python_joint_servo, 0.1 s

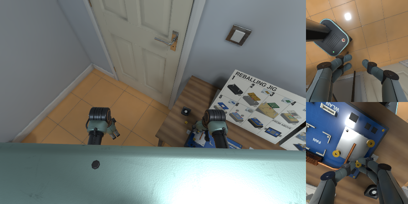R joints -13 4 94 4 -80 -91, 332 -263 47, 0 0 -100, -2 100 0, 4, tips 0 -12 145, 12 10 146, -12 10 146. L joints -18 -3 104 -4 -88 -140, 307 231 82, -3 3 -100, 77 64 -1, 24, tips 0 21 145, 12 -20 147, -12 -20 146. Torso joints 932. Base. Camera 113 1 872, 44 1 -90, 3 -100 0
right.servo_j([-0.233, 0.074, 1.638, 0.071, -1.404, -1.584])
right.gripper.move(0.004)
right.move_thumb(0.000, -0.012, 0.145)
right.move_index(0.012, 0.010, 0.146)
right.move_middle(-0.012, 0.010, 0.146)
left.servo_j([-0.311, -0.046, 1.816, -0.070, -1.537, -2.452])
left.gripper.move(0.024)
left.move_thumb(0.000, 0.021, 0.145)
left.move_index(0.012, -0.020, 0.147)
left.move_middle(-0.012, -0.020, 0.146)
torso.move(0.932)
base.move(0.000, 0.000, 0.000)

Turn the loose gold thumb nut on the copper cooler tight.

right.servo_j([-0.236, 0.073, 1.641, 0.070, -1.406, -1.078])
right.gripper.move(0.000)
right.move_thumb(0.000, -0.003, 0.142)
right.move_index(0.012, 0.004, 0.144)
right.move_middle(-0.012, 0.004, 0.144)
left.move_middle(-0.012, -0.020, 0.147)
